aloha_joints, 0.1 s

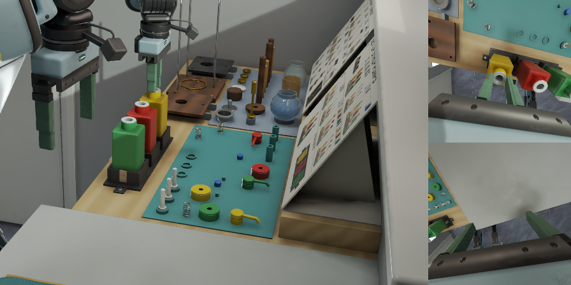R joints 139 53 -85 109 -70 107 -121, 443 -263 309, 0 0 -100, 0 -100 0, 110. L joints 139 79 -108 137 96 -90 63, 343 331 154, 0 0 -100, 10 -99 0, 26. Torso joints 405. Base. Camera 887 -1062 717, -24 87 -43, 95 30 6
[2.429, 1.376, -1.879, 2.391, 1.676, -1.571, 1.105, 0.24, 2.426, 0.923, -1.490, 1.898, -1.214, 1.861, -2.105, 1.00, 0.405, 0.000, 0.000, 0.000]

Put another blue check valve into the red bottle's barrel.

[2.440, 1.375, -1.865, 2.387, 1.696, -1.587, 1.103, 0.24, 2.426, 0.923, -1.490, 1.899, -1.214, 1.861, -2.105, 1.00, 0.405, 0.000, 0.000, 0.000]
